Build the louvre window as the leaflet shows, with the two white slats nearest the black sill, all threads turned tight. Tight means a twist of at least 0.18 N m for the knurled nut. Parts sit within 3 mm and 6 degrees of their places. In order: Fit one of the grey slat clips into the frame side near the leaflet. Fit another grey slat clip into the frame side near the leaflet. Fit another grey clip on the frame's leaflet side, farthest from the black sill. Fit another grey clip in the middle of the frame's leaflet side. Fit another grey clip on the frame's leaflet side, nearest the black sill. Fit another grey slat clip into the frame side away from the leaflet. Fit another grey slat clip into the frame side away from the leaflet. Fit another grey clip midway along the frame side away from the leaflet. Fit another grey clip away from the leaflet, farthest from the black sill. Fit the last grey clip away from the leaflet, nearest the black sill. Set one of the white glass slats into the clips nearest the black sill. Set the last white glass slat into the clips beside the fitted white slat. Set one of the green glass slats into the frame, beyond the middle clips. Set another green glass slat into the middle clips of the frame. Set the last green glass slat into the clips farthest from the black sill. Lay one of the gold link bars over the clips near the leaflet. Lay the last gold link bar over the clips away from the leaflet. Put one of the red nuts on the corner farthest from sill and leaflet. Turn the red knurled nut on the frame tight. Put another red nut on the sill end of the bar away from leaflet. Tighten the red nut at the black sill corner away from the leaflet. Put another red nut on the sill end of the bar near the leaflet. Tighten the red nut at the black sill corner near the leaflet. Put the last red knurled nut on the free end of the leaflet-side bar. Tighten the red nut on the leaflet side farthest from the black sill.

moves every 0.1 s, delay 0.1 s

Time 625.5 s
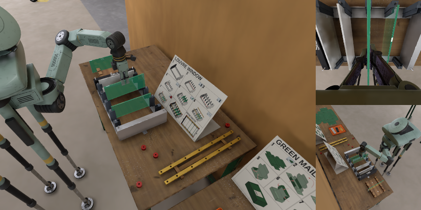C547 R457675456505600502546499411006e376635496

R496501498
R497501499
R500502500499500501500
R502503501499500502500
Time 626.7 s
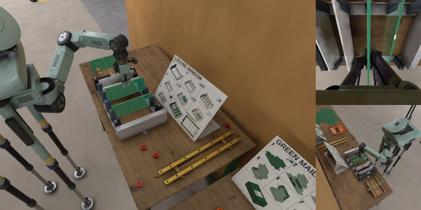C547 R457679456500600500546500411006e378637496

R500499500
hold
R500501500
R500509500
R500519500
R500526500
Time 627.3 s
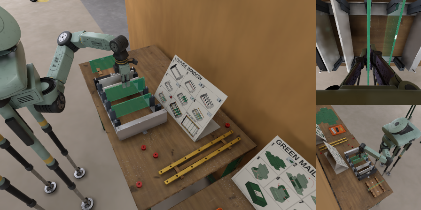C547 R457681456500600500546500411006e378638497

R500527500
R499522500
R500516500
R500508500
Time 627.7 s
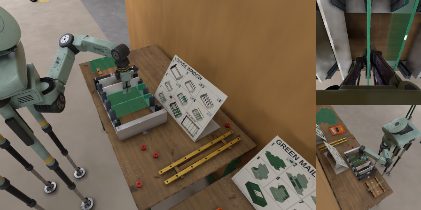C547 R457692456500600500546500411006e378642499

R500502500
hold
hold
R500500500500500500514
hold
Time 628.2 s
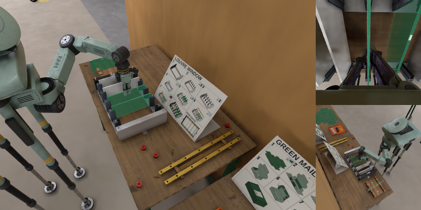C547 R457694456500600500546500411006e378643499

hold
hold
hold
hold
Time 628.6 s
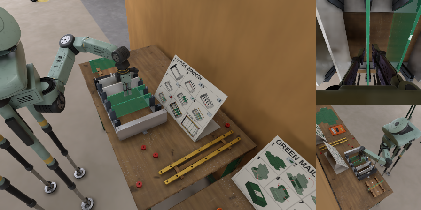C547 R457694456500600500546499411020e378643499

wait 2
R500492501
R499478501
R495470512500500500504
R487472531
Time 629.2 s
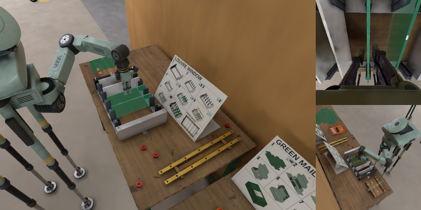C547 R457690456501600500546499411020e378641498

R480480548
R476490555
R475496558
R475498560e469517504
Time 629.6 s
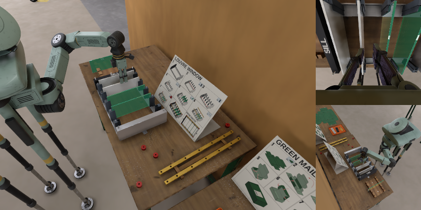C547 R450681473501600499546499411024e366642499

R475498559e470504498
R475499560e471494493
R474497560
R474498561
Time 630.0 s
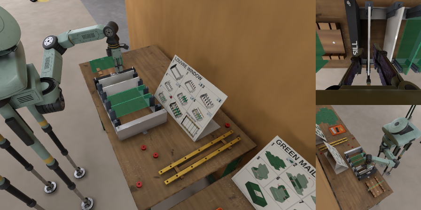C547 R440680499501600499546499411024e353644499

R475498561
R475499560
R474498560e496491496
R475498560e500489496
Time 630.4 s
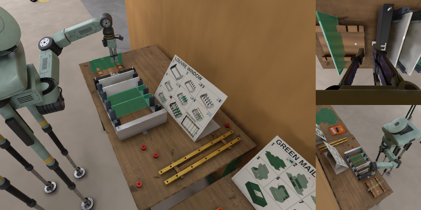C547 R429679524500600499546499411024e347647498

R477498555
R480501549
R485507538
R493514520
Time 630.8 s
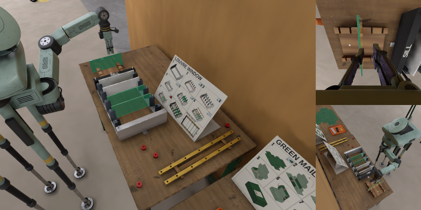C547 R419679548500600498546498411024e349645498

R499514507
hold
hold
R500500500
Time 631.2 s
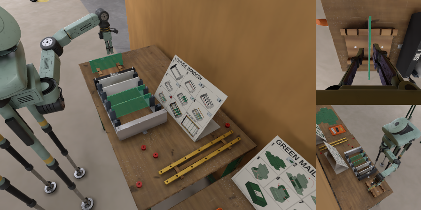C547 R417683553500600499546499411024e349647499

hold
R495502497500500500494
R486503491
R481510488
